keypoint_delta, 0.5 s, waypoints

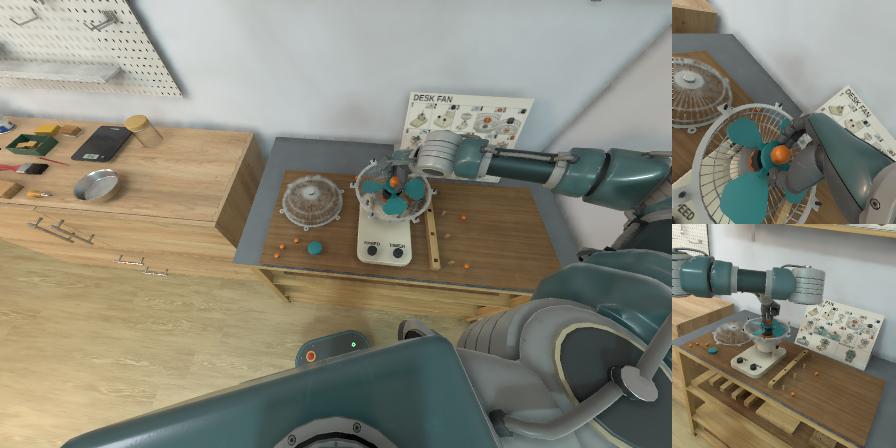R 174 511 434, 1 100 -1, -14 1 99, 38, tips 16 21 124, 24 75 125, 7 73 125, -10 41 62, -21 39 56. Base. Head -14 60. Camera 724, 0 87 49, 100 0 0

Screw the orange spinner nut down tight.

R501500500531499524468499482t500500500i500498500m500500500r500500503l500500502 B500500500
